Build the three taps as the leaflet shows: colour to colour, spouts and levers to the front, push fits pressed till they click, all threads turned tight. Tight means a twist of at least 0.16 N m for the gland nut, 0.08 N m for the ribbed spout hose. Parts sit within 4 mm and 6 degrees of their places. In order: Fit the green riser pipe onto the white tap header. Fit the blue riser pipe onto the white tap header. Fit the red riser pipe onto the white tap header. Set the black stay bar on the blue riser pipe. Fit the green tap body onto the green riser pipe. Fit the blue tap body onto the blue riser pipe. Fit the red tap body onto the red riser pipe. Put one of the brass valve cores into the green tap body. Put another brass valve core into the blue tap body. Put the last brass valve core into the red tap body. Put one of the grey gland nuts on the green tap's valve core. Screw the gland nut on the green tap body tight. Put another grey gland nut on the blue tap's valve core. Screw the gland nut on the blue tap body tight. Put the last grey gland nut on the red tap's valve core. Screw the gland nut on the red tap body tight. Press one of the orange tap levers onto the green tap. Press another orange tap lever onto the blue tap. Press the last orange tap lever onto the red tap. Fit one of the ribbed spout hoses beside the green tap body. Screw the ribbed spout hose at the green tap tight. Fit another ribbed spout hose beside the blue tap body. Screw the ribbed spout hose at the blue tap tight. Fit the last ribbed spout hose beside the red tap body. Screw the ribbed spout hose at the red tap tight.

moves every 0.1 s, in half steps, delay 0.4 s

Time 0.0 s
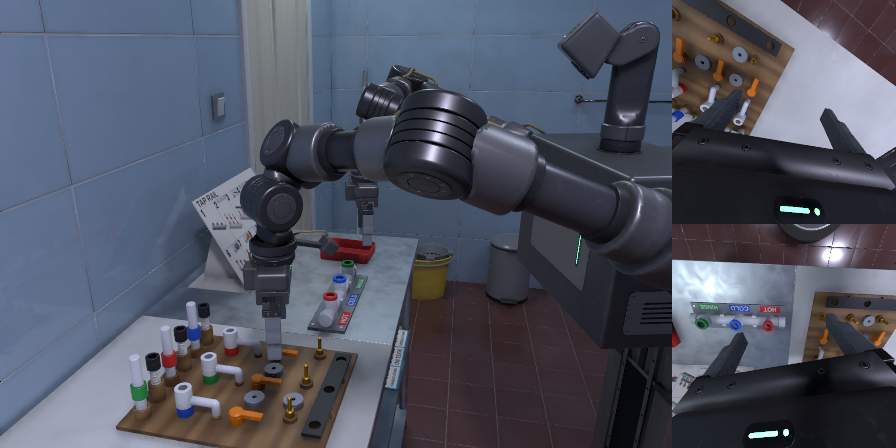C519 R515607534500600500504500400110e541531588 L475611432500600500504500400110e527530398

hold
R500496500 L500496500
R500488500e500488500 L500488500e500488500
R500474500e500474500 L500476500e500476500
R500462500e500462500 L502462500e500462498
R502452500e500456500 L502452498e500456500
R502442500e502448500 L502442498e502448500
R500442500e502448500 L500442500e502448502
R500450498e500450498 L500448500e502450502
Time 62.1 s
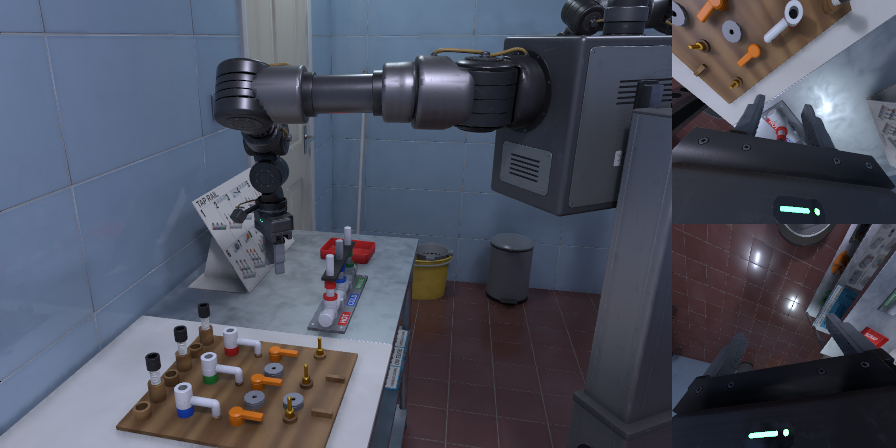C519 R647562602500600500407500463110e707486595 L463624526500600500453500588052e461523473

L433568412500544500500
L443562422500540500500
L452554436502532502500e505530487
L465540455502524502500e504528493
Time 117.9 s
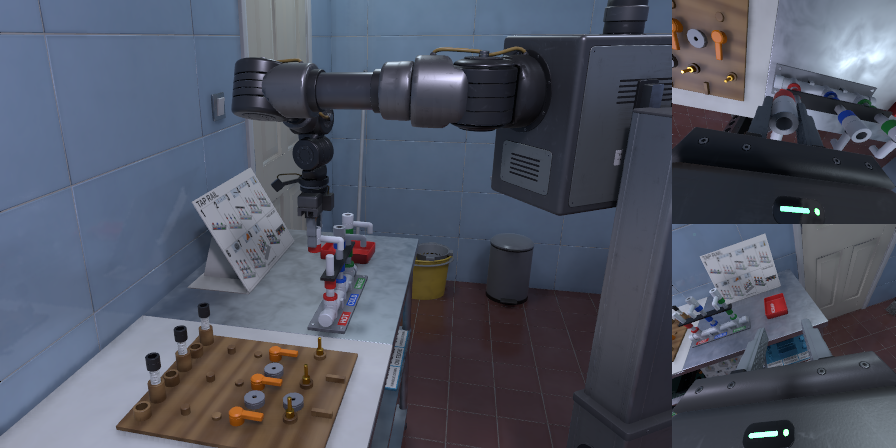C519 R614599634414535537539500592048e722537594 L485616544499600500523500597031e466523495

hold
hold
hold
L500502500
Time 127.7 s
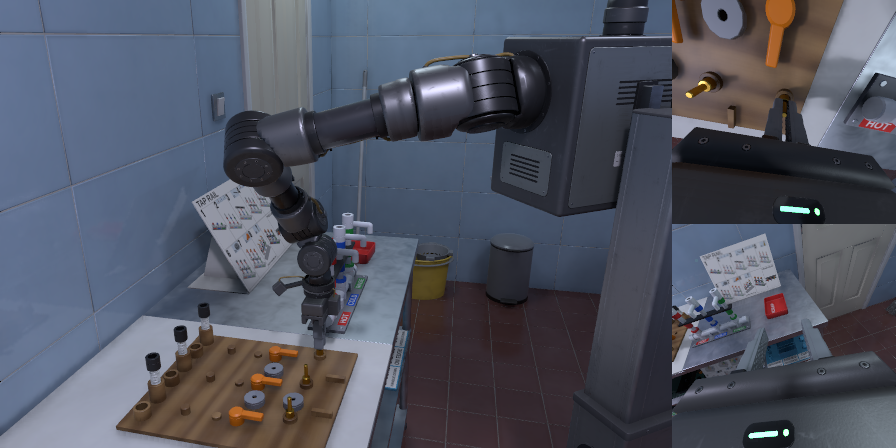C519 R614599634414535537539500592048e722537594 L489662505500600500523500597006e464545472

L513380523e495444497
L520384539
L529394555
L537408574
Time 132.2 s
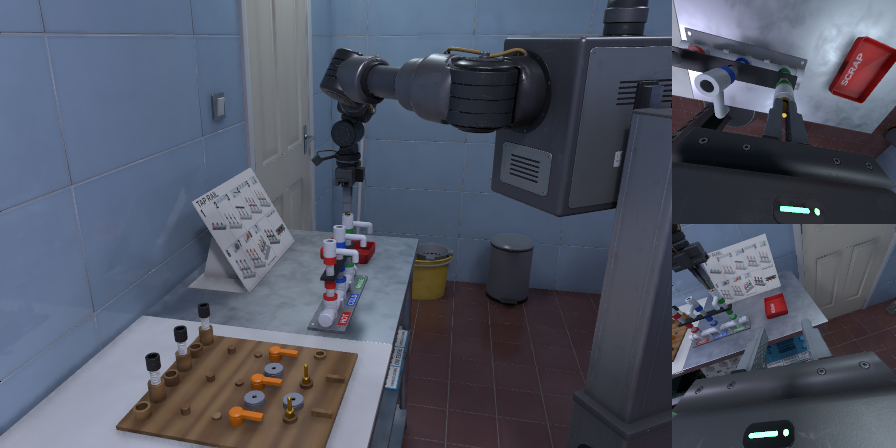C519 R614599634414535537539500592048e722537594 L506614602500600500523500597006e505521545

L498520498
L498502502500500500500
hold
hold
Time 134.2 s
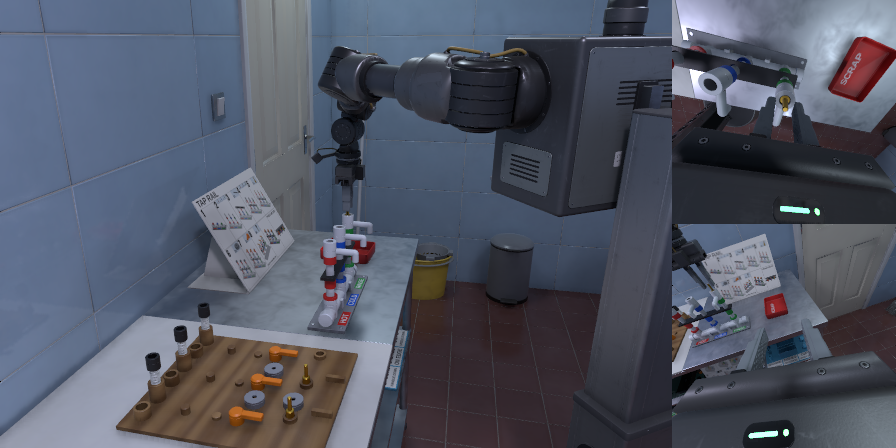C519 R614599634414534537539500592048e722537594 L506612601499600500523500597024e504520544

L477482380
L474496367e416488398
L472508363e424494396
L472520363
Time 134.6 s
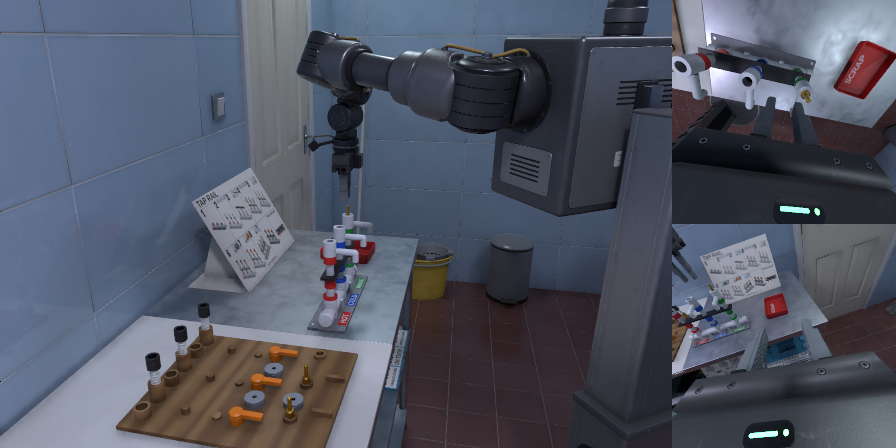C519 R614599634414534537539500592048e722537594 L504602590499600501523500597024e493512535

L474532365
L475542370
L477552372
L476560376
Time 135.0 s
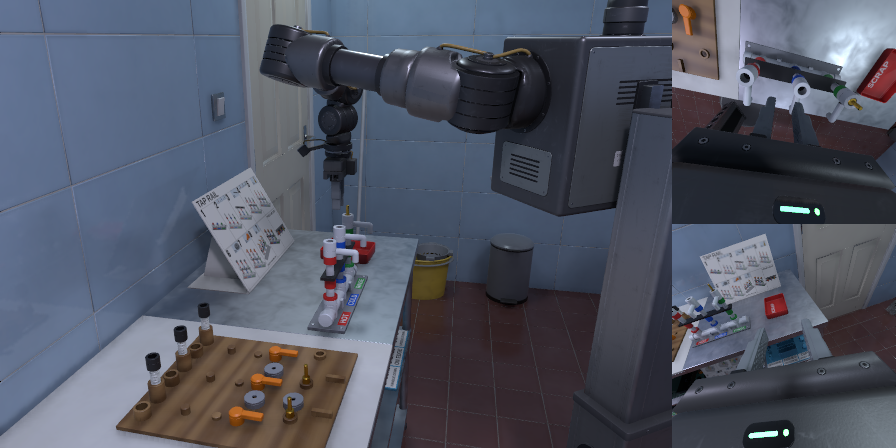C519 R614599634414534537539500592048e722537594 L499601564499600501523499597024e477509516

L477568378
L476572382498500500500e478536401
L476574382
L478574387
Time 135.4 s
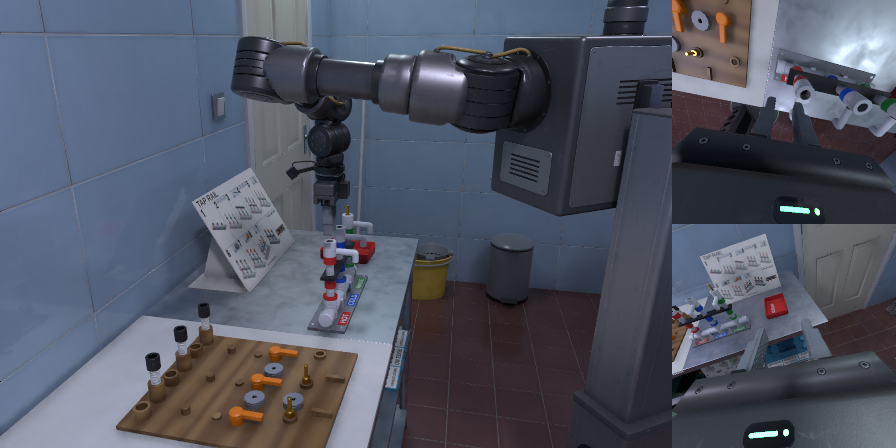C519 R614599634414534537539500592048e722537594 L494610539499600501523499597024e466514495

L480576385e498550389
L478578385e502542388
L477576391
L479576397
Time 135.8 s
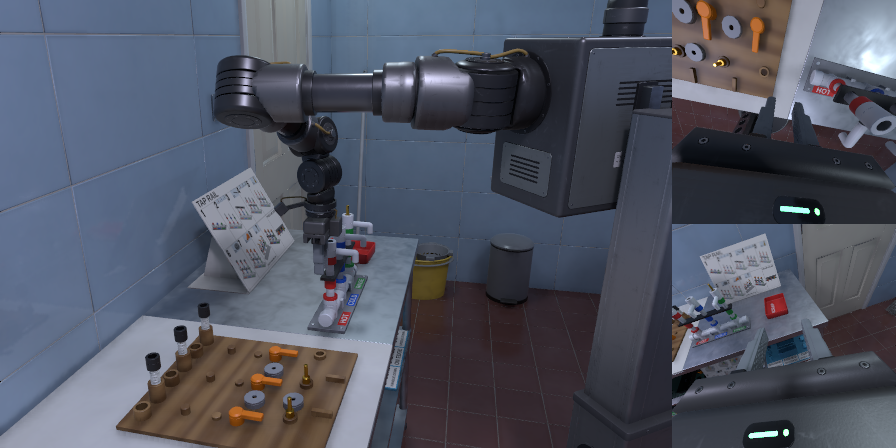C519 R614599633414535537539500592048e723537594 L490622519500600500523500597024e461522475

L483570410
L485560427
L491546449e507512469
L493534466e506514481
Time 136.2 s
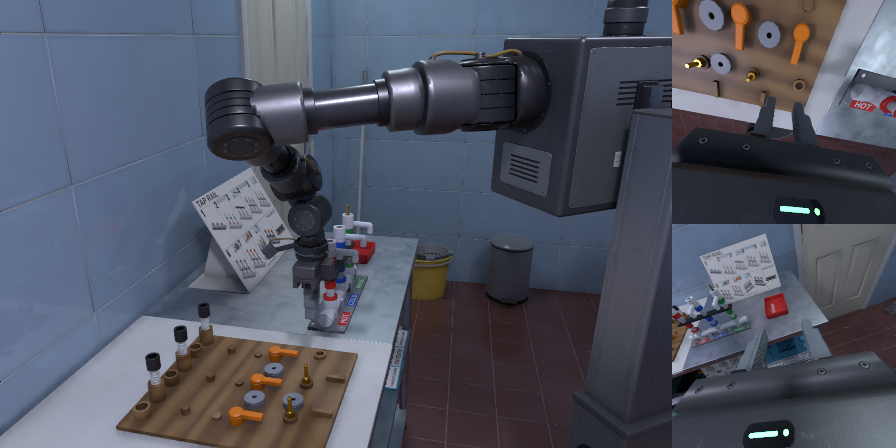C519 R614599633414535537539500592048e722537594 L485639494500600500523500597024e462530455

L496520481
hold
hold
L502500502
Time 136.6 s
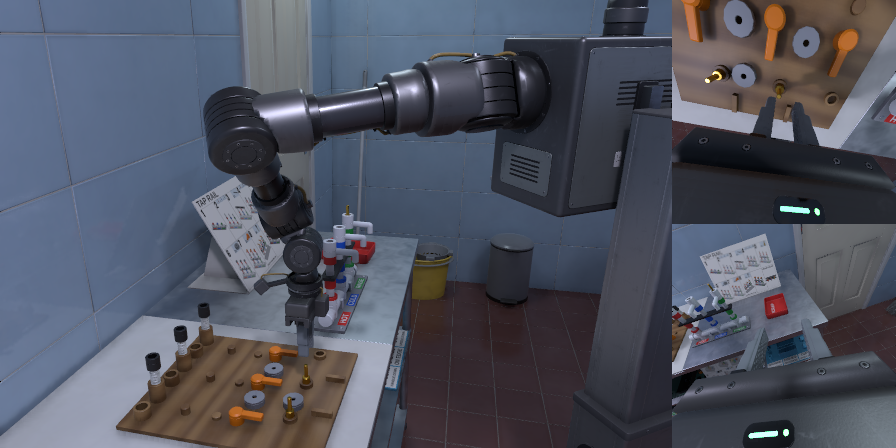C519 R614599633414535537539500592048e723537594 L483650482500600500523500597024e463533446

hold
hold
hold
L500506500
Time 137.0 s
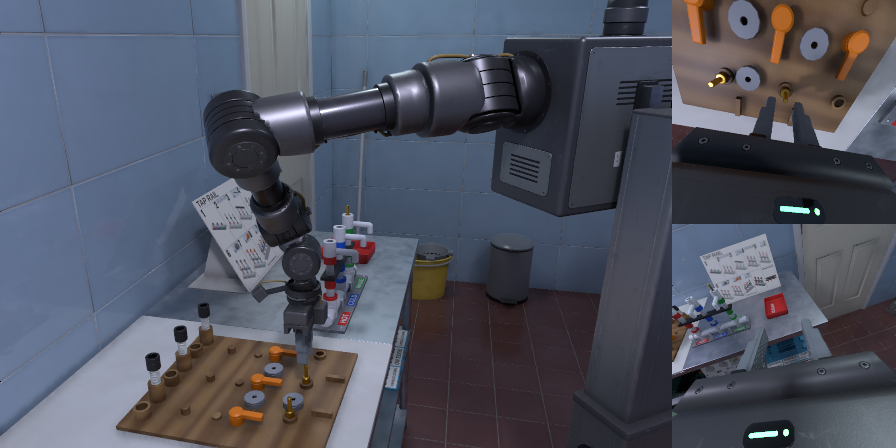C519 R614599634414535537539500592048e722537594 L482652479500600500523500597024e464534444

L500514500
L502524500
L502528502
L502532502
L502532502
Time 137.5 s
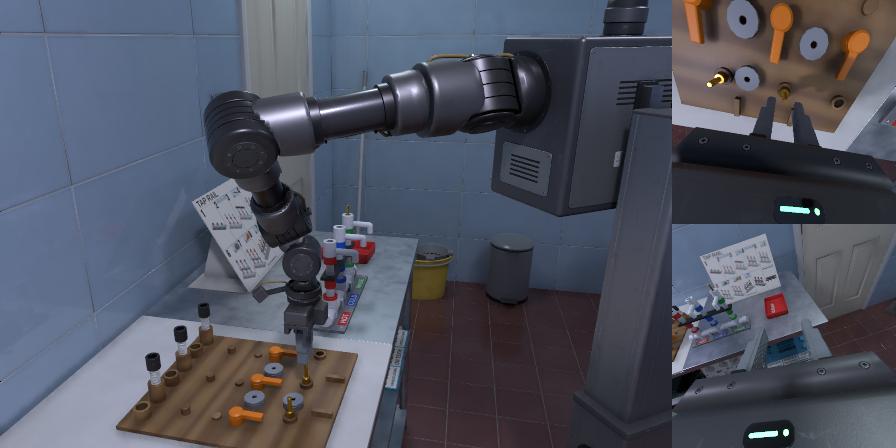C519 R614599633414535537539500592048e722537594 L482653479500600500522500597024e464534445

L502528500
L500520502
L500510498
hold
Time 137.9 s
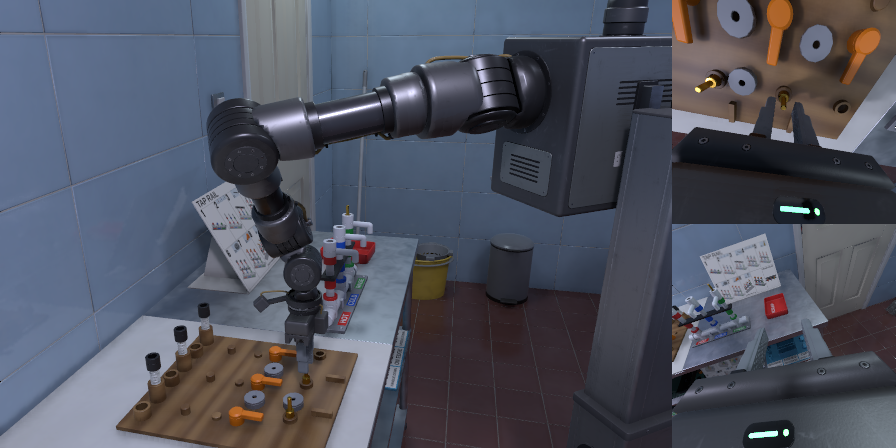C519 R614599634414535537539500592048e722537594 L483659480500600500522500597024e463537448

hold
hold
L500500500500500498476
hold
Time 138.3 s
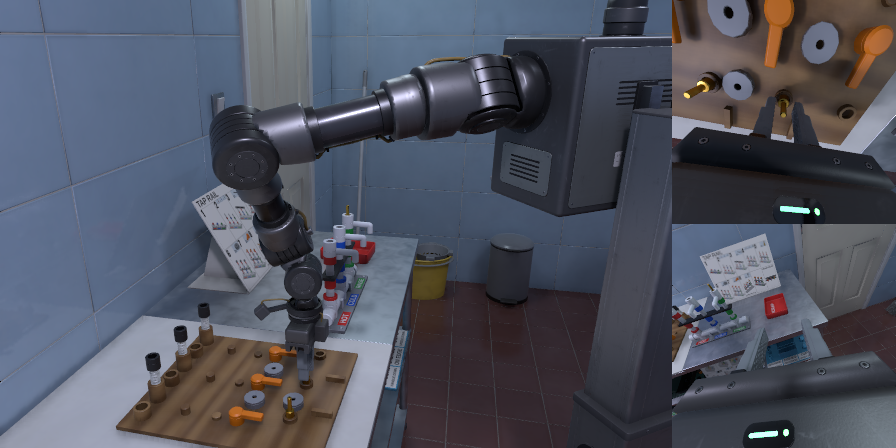C519 R614599634414535537539500592048e722537594 L483662480500600500523500597024e464540451

hold
hold
hold
hold
L500496500
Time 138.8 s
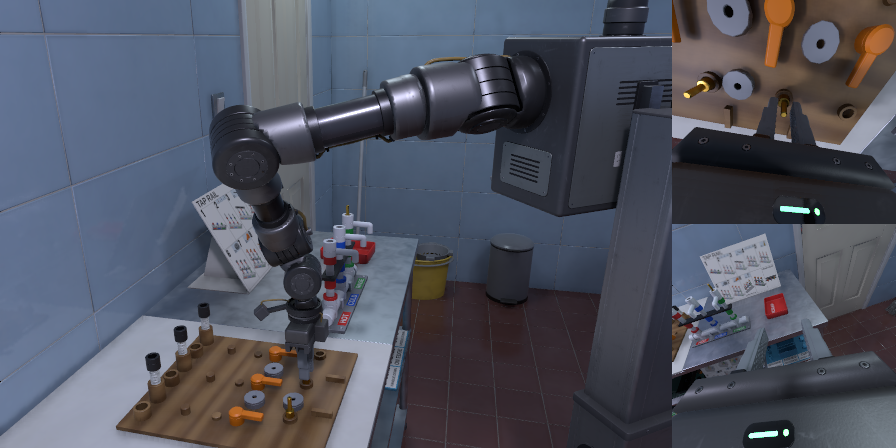C519 R614599634414535537539500592048e722537594 L483662480501600500523500597012e464540450

L500484500
L500468502
L500446502
L502430502
L508412512
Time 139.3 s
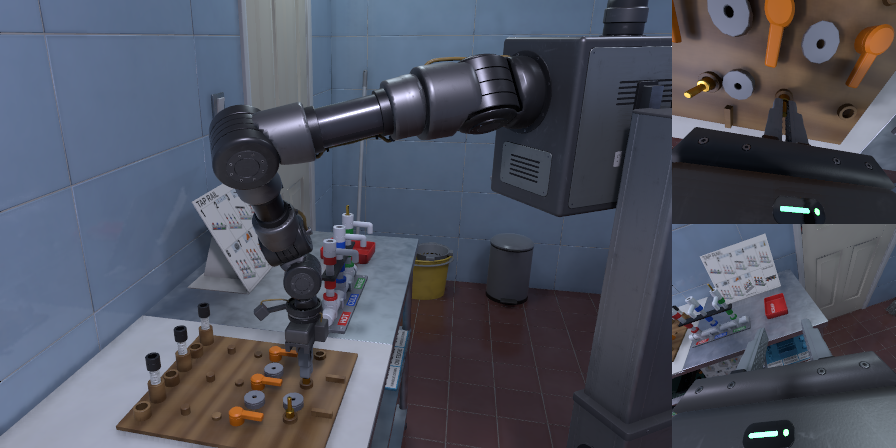C519 R614599634414535537539500592048e722537594 L483662480501600500523500597006e464540450

L515404526
L523402544
L532410560
L540416580
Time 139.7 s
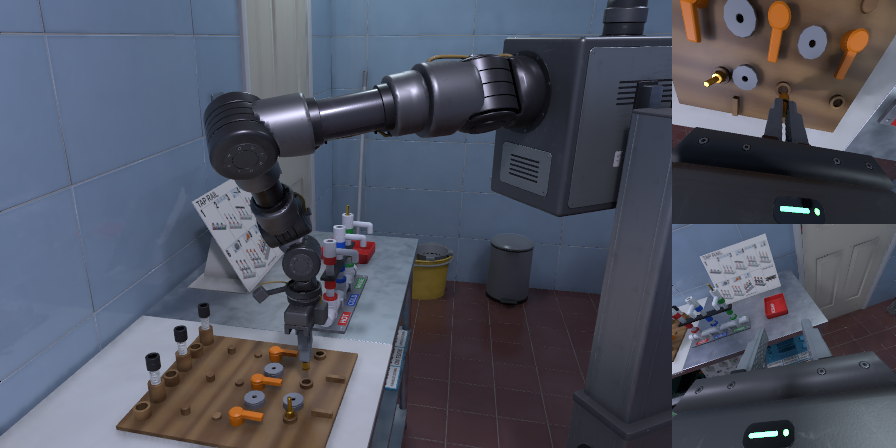C519 R614599634414534537539500592048e722537594 L483651480500600500523500597006e464535445

L545424594e483494597
L549426603e484488619
L549428603
L549430605e499468635
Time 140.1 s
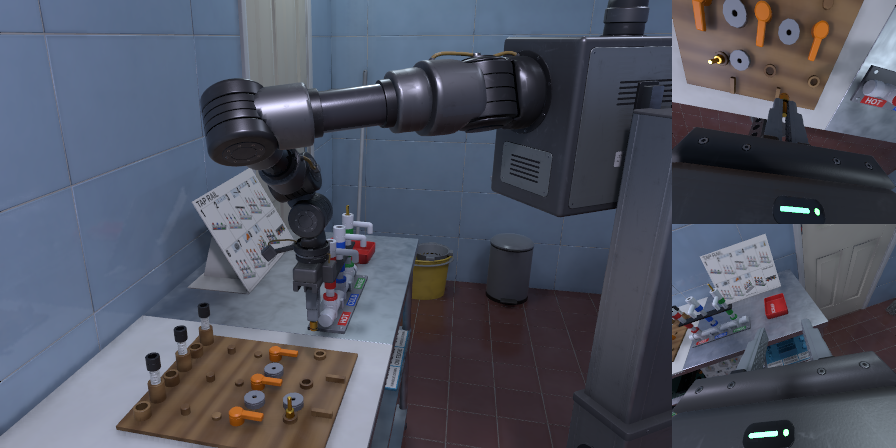C519 R614599633414534537539500592048e722537594 L487634487500600501523499597006e464530442

Re500502500 L547434604e509444637
L542438609e518424635
L535444612e529428623
L525454620e535448612
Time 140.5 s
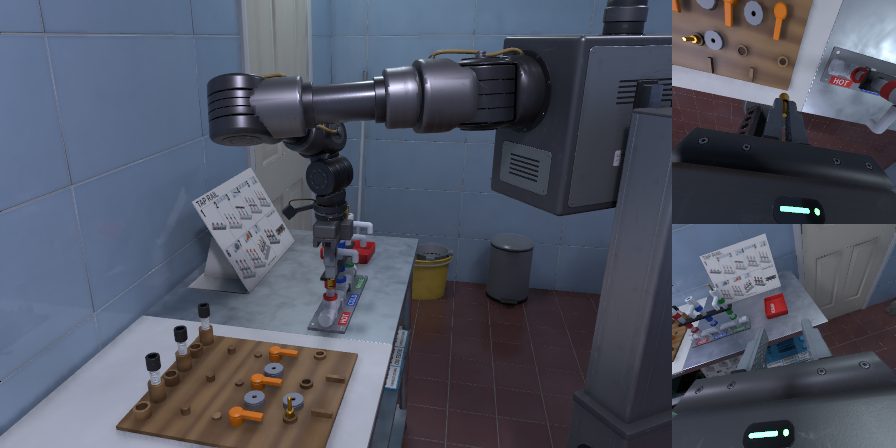C519 R614599634414535537539500592048e722537594 L497618509500600500523500597006e461528462

L516466624e538468600
L503480626e538484590
L493492625502500500500e542488587
L486506622e542500581
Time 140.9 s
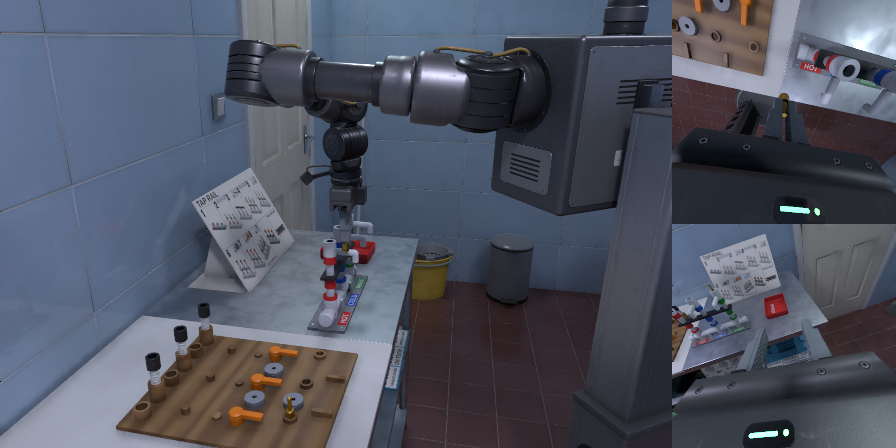C519 R614599634414534537539500592048e722537594 L504606530500600500523500597006e464515488

L481516617
L480520600
L481522578
L484520554
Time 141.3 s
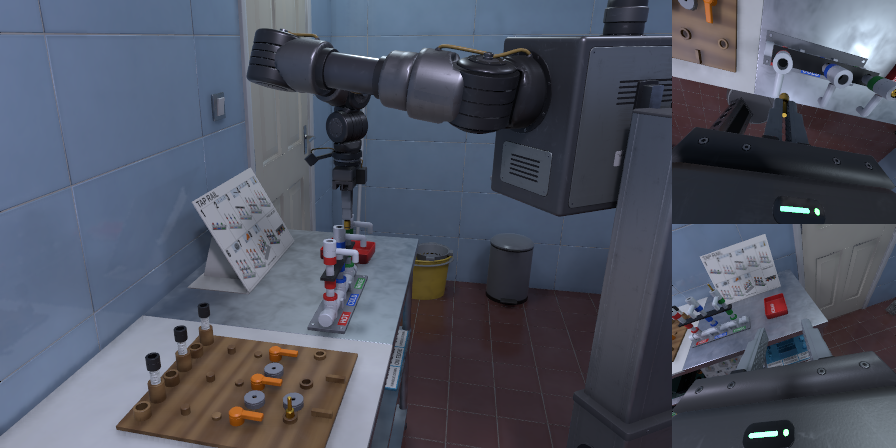C519 R614599634414534537539500592048e722537594 L505603552501600499522501597006e472511507

L488516534
L494508517
L499504506
hold
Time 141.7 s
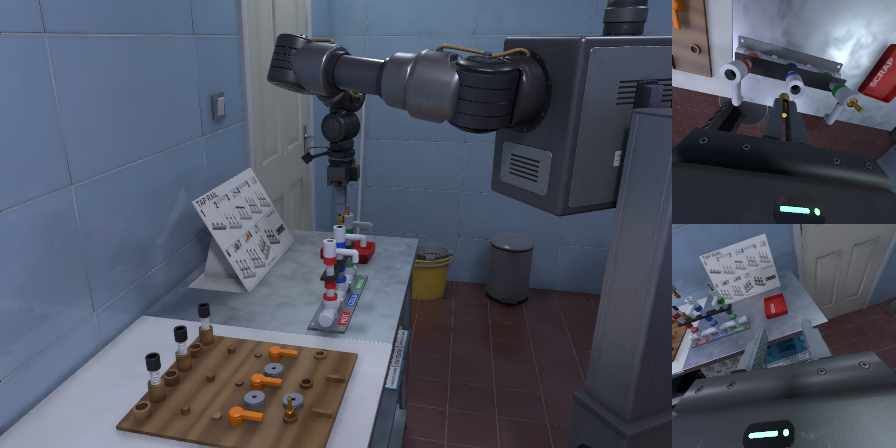C519 R614599634414535537539500592048e722537594 L501607573500600500522500597006e480513520

hold
hold
hold
hold
L500502498
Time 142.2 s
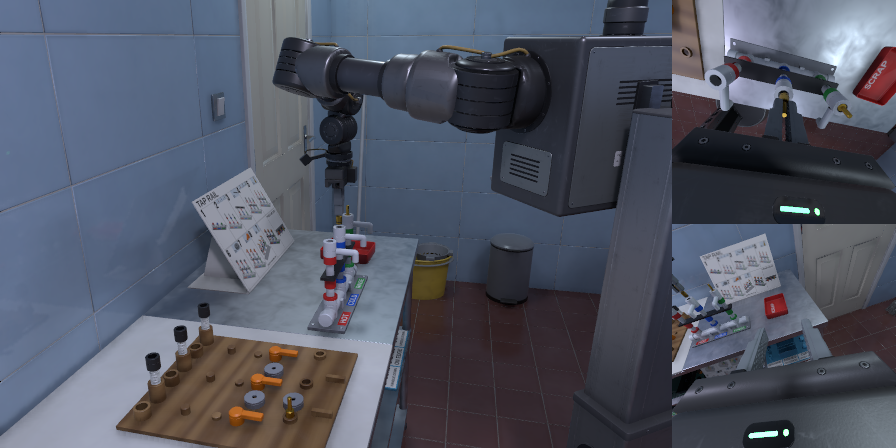C519 R614599634414535537539500592048e722537594 L500608577500600500523500597006e482515524

L500506498
L500510498
L500512500500500502500
L500512500
L500512500
L498512500
L500512500
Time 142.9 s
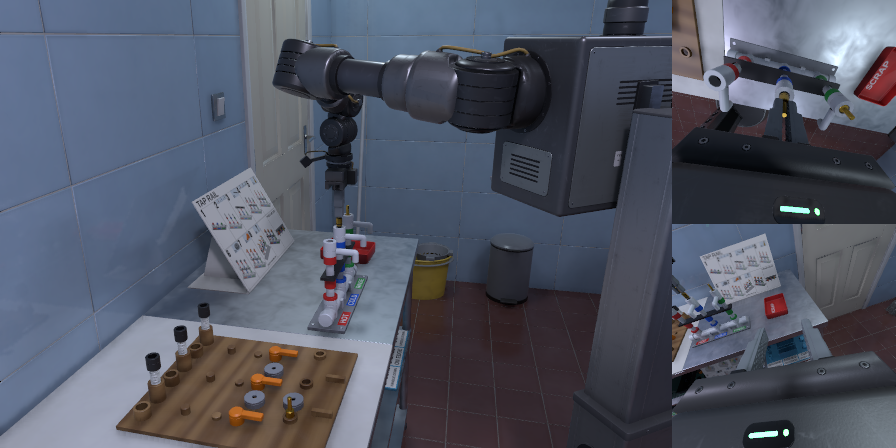C519 R614599634414535537539500592048e722537594 L500610576500600500522500597006e482515524

L500512498
L500514498
L500514500
L500512500
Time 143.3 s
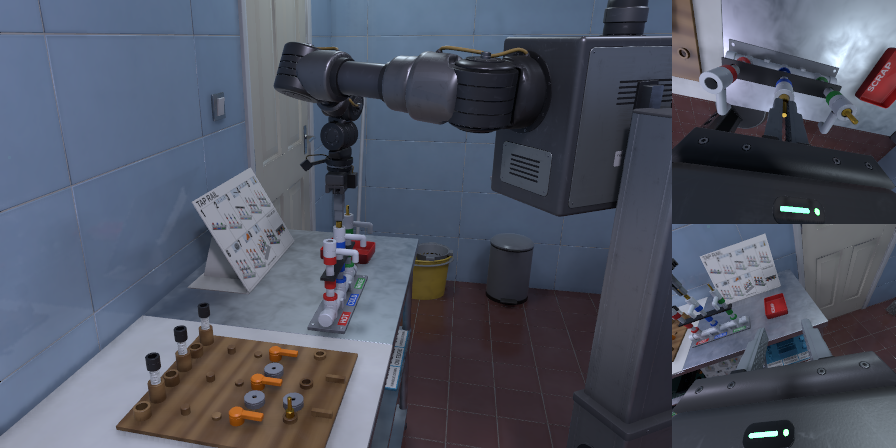C519 R614599634414535537539500592048e722537594 L500612576499600500522500597006e482517524

L500510500
L500512500
L500512500
L500514498
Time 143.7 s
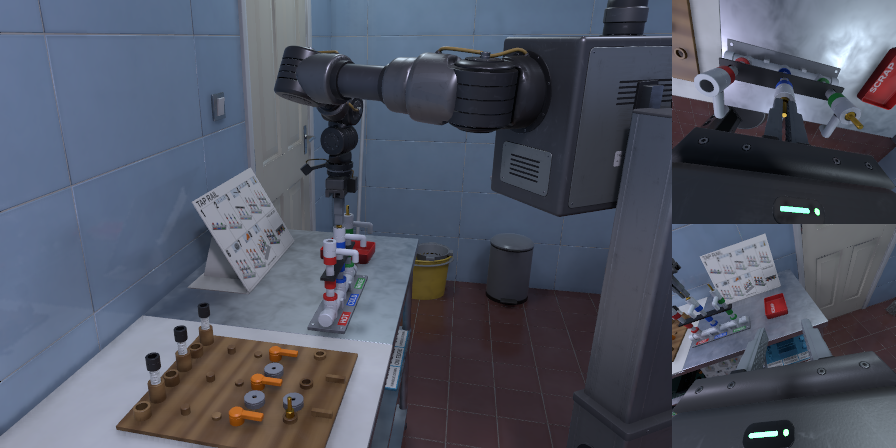C519 R614599634414535537539500592048e722537594 L500615576499600500522500597006e482519525

L498520498
L498502502
L498502500
hold
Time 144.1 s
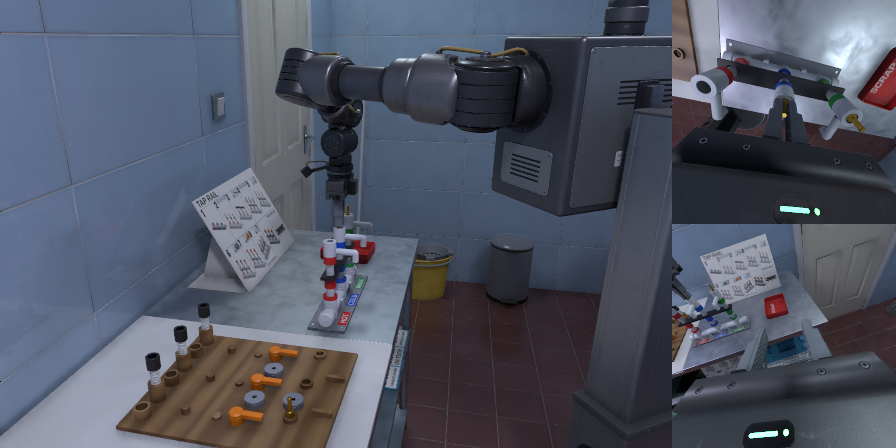C519 R614599633414534537539500592048e722537594 L500616576499600500522500597006e483520525

hold
hold
hold
L500502500500500500518
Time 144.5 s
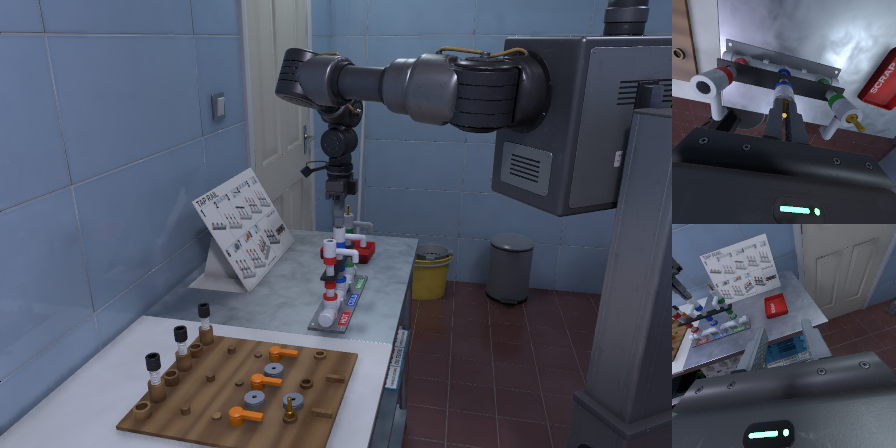C519 R614599633414534537539500592048e722537594 L500616577499600500523500597006e483520525

hold
hold
hold
hold
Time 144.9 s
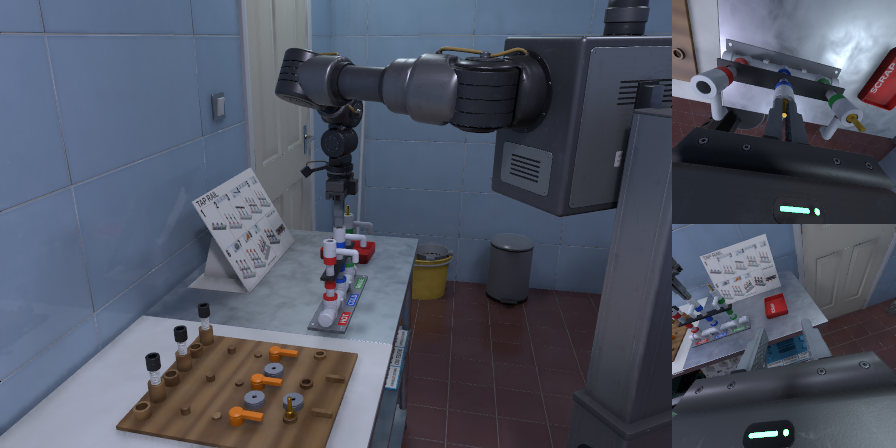C519 R614599633414534537539500592048e722537594 L500616576499600500523500597006e483520525

L500498498
L500496498
L500486500
L498474500
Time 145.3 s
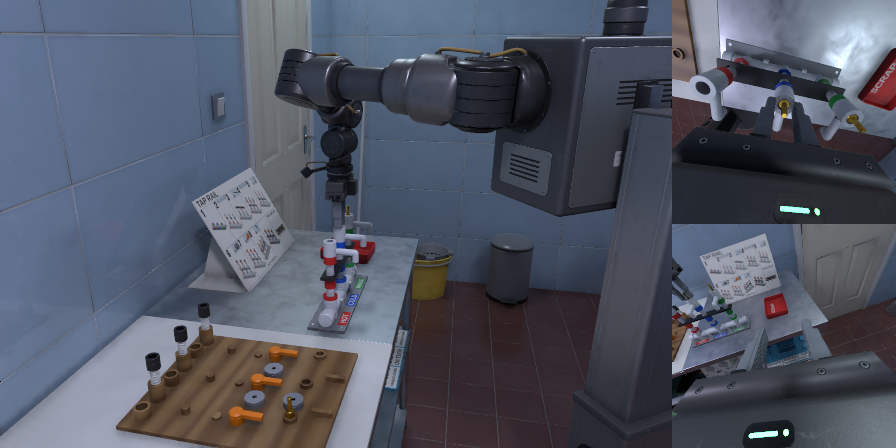C519 R614599634414535537539500592048e722537594 L500616577499600500523500597024e483520525

L498462491
L496452479
L492446459
L488446440e467452446
L483456417e463448433
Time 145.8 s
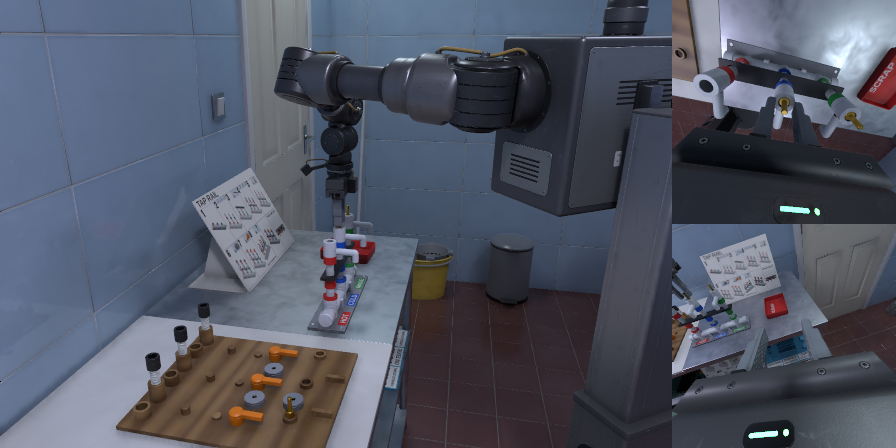C519 R614599634414535537539500592048e722537594 L500615576499600500523500597024e482519524

L479468397
L477486380
L475500372
L474514367
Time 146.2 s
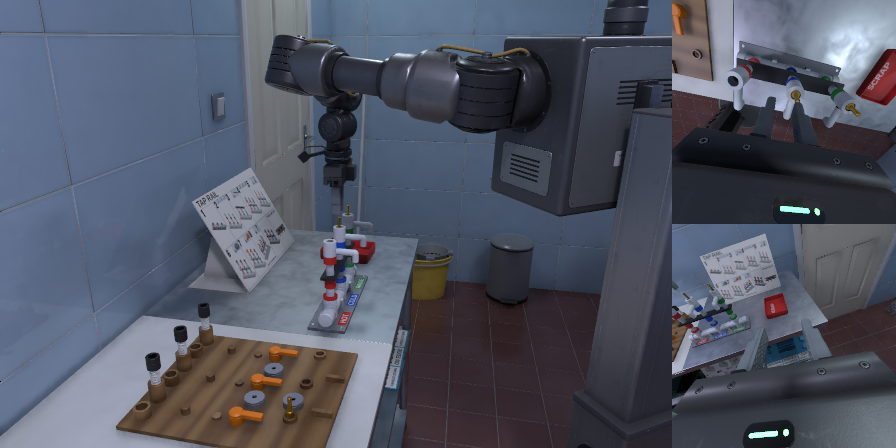C519 R614599634414534537539500592048e722537594 L499604570499600500523500597024e478512517

L474522367
L475534372e470528383
L476544374e477534380
L477554378e485548380
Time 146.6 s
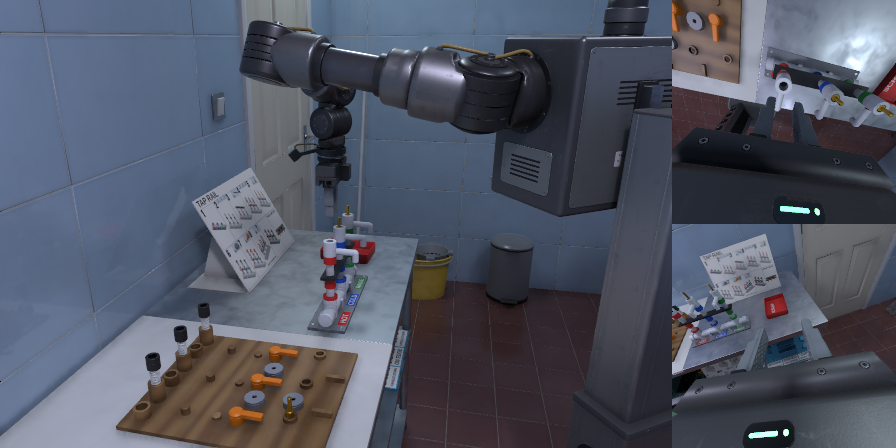C519 R614599634414534537539500592048e722537594 L495600548499600501522500597024e468508498

L478560383e493550380
L476568386
L477572389
L479576389
